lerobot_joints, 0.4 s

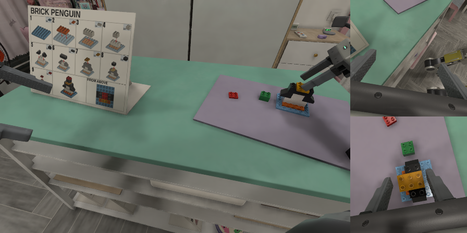R joints -27 77 54 78 -80 96 -56, 361 -574 107, 41 33 -85, 63 -78 0, 60. L joints 61 41 -32 104 -69 90 -41, 414 100 181, -8 -78 -62, -99 16 -7, 110. Torso joints 275. Base. Camera 117 -34 355, 68 -30 -67, -40 -92 0
{"right_j1.pos": -27.4, "right_j2.pos": 77.3, "right_j3.pos": 54.2, "right_j4.pos": 78.3, "right_j5.pos": -79.7, "right_j6.pos": 95.8, "right_j7.pos": -55.7, "right_grip.pos": 54, "left_j1.pos": 60.7, "left_j2.pos": 41.4, "left_j3.pos": -32.3, "left_j4.pos": 104.3, "left_j5.pos": -69.1, "left_j6.pos": 90.2, "left_j7.pos": -41.2, "left_grip.pos": 100, "t1.pos": 275.0, "forward.pos": 0.0, "left.pos": 0.0, "turn_left.pos": 0.0}

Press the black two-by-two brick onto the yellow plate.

{"right_j1.pos": -27.4, "right_j2.pos": 67.4, "right_j3.pos": 67.6, "right_j4.pos": 93.3, "right_j5.pos": -90.2, "right_j6.pos": 103.9, "right_j7.pos": -35.9, "right_grip.pos": 54, "left_j1.pos": 60.7, "left_j2.pos": 41.4, "left_j3.pos": -32.3, "left_j4.pos": 104.3, "left_j5.pos": -69.1, "left_j6.pos": 90.2, "left_j7.pos": -41.3, "left_grip.pos": 100, "t1.pos": 275.0, "forward.pos": 0.0, "left.pos": 0.0, "turn_left.pos": 0.0}
